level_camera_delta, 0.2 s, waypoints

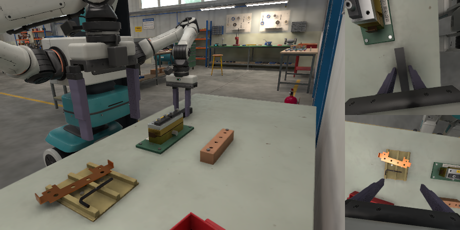R -133 171 457, 0 100 0, 54 0 84, 128. L 33 316 948, 0 100 0, -86 0 52, 42. Base. Camera 1137, -1 33 95, 100 3 0

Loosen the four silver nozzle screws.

R500500500 L500481500500500500500 B500500500
